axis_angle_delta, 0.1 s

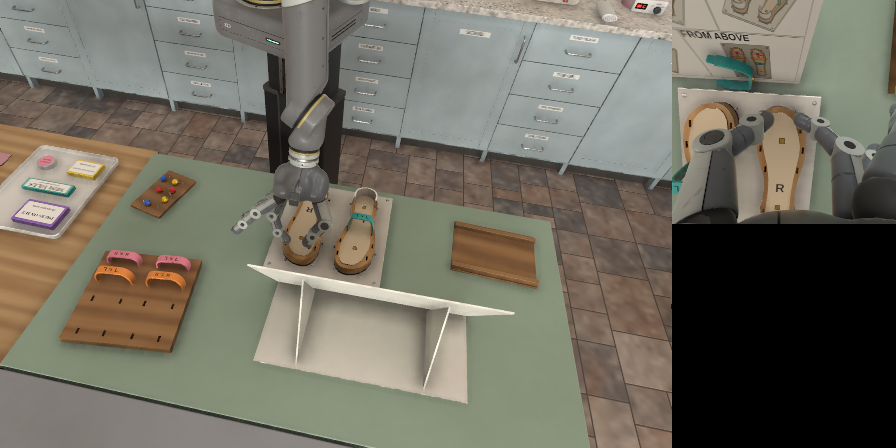R 403 310 99, 30 10 -95, 35 -94 1, 24, tips 0 -25 176, 30 124 157, 0 22 178, -30 123 159. Base. Camera 919 664 847, -59 -30 -75, -51 86 6

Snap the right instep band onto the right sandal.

position: 0.6 3.5 -1.2; rotation: 0.39 -0.92 0.02 10.8; gripper: 2.5; thumb: 0.0 0.0 0.0; index: 0.0 0.0 0.0; middle: 0.0 0.0 0.0; ring: 0.0 0.2 -0.2
base: 0.0 0.0 0.0
